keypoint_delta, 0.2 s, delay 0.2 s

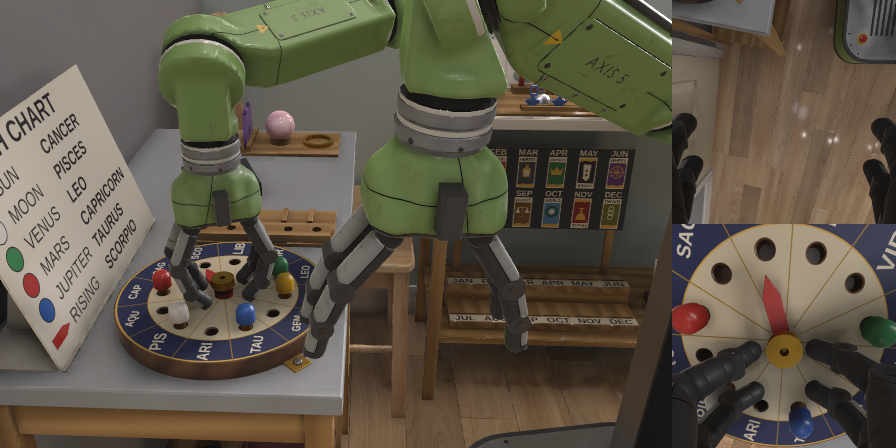R -128 428 647, 0 100 0, 95 0 30, 32, tips 18 -24 147, 18 24 147, -18 24 146, -18 -24 146. L 56 303 408, -6 100 6, 99 6 12, 126, tips 18 74 147, 18 -74 147, -18 -74 147, -18 74 147. Camera 474, 0 47 88, 100 0 0

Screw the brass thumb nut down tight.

R512500512533500461467500538i500501500m500500500r500500499
